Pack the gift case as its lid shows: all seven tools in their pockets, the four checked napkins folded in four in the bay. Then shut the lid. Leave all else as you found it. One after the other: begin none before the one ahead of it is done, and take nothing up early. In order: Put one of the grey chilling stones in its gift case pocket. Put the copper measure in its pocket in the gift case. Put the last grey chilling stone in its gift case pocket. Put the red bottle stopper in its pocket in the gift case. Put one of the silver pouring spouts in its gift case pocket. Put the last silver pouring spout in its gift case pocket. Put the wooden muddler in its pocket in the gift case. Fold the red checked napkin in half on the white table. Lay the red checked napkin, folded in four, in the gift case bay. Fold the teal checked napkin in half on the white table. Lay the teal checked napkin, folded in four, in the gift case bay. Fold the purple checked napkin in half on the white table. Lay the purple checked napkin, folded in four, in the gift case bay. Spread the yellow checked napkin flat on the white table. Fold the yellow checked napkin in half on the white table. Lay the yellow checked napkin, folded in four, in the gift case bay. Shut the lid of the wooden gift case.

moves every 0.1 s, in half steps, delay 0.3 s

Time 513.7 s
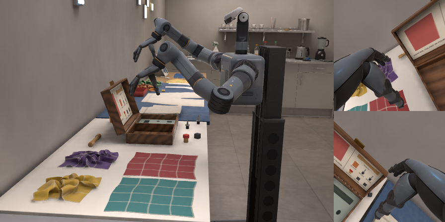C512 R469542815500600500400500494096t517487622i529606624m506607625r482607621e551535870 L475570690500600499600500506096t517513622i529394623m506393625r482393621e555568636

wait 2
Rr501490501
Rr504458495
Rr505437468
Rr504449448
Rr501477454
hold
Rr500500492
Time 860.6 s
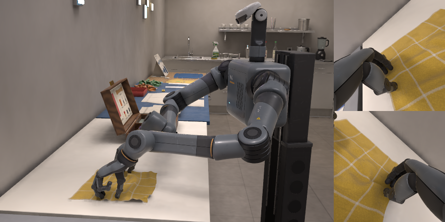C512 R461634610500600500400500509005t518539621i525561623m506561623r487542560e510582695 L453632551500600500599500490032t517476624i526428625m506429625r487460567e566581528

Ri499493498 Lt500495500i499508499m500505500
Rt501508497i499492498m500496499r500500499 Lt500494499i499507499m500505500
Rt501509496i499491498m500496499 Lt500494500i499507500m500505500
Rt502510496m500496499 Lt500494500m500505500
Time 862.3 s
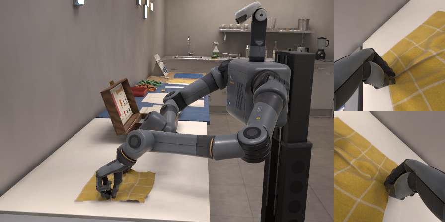C512 R461634610500600500400500509000t517549619i524556624m506549621r486542557e510582695 L453632551500600500599500489000t516464625i524450625m506449624r487460566e566581528

Lr500500497
Lr500500497
R498496500t502515493 L500498498
R498482498 L500482500r500499498
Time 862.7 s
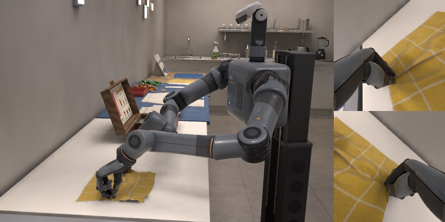C512 R461634610500600500400500509000t517549620i524556624m506549621r486542557e510582695 L453632551500600500599500489000t516464625i524450625m506450624r487460562e566581528

R498466498m500495498 L500466500r500499498
R502458502e490482505 L502456504m500510494
R504458504e491480507 L505456506r500499499
R502460504i499486494m500495497 L503458506
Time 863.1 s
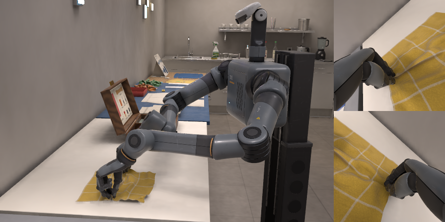C512 R460632610500600500400500509000t517549620i524556625m506549621r486542557e509582695 L453631551500600500599500490000t515463625i524450625m506451624r487459559e566580528

R502466504 L500464504r500499499
R500482502 L500482504
hold
R500500500t502510496i499488496m500498499r500501498 L502500500500502500500
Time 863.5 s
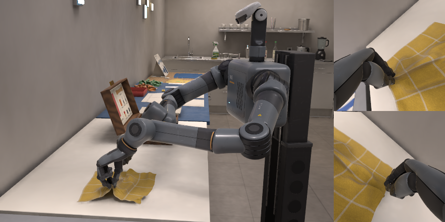C512 R461624611500600500400500509000t517549620i524556625m506548621r486542557e508578696 L454622551500600500599500490000t515463625i524450624m506451624r487458557e566577526

Rt500502499i499493498m500502501
Rt499494501i500497499m500505502r500501498
Rt499494501i500498499m500505502r500500501
Rt499495501i500498500m500504502r500499503
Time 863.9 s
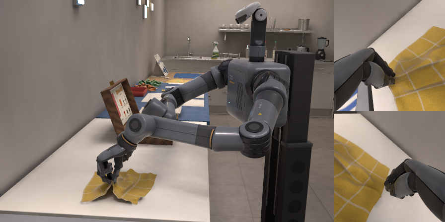C512 R461621611500600500400500509000t518549620i524556625m506548621r486543556e507577697 L454620552500600500599500489000t515463625i524450624m506451624r486457556e566576526

Rt499496501r500498504
Rr500498504
Rt500505498i500496498m500498499r500499503
Rt502515494i499491496m500493496r500500501
